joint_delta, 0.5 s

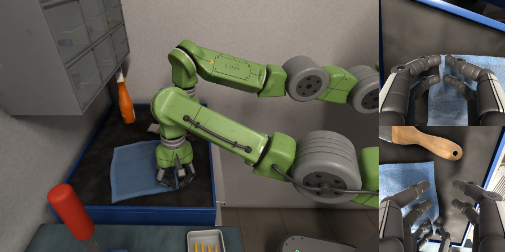R joints -10 56 33 18 135 127 -54, 705 -91 64, 7 1 -100, -94 -33 -7, 35, tips 18 -26 146, 18 25 146, -18 25 146, -18 -25 146. L joints -13 59 12 34 132 132 -8, 688 55 14, 0 0 -100, 89 45 0, 2, tips 18 10 143, 18 -7 142, -18 -9 142, -18 9 142. Torso joints 636. Camera 561 414 502, 18 -77 -61, -98 -22 -1

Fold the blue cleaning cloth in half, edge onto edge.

R500505493499502497502500t500500500i500500500m500500500r500500500 L504530465484524464520498t500489497i500515495m500516494r500483494
